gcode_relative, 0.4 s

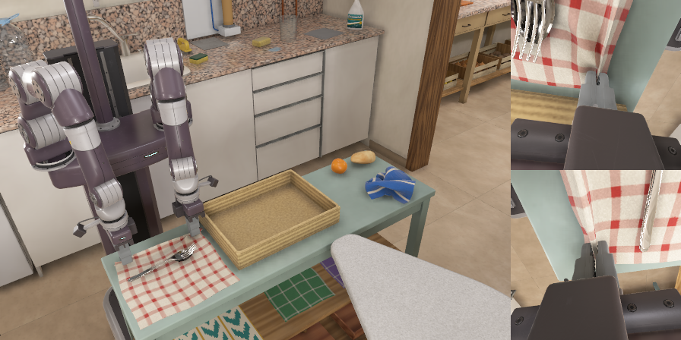R 369 -117 26, -1 0 -100, 100 -1 -1, 7. L 372 88 23, -1 0 -100, -100 1 1, 3. Base. Camera 1292 -233 844, -72 43 -55, 54 84 -5

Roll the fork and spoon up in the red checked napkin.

T1 G91 G1 X56.5 Y-5.0 Z27.7 A0.0 B0.0 C0.0 S6.0
T2 G91 G1 X54.7 Y-4.9 Z23.0 A0.0 B0.0 C0.0 S5.7
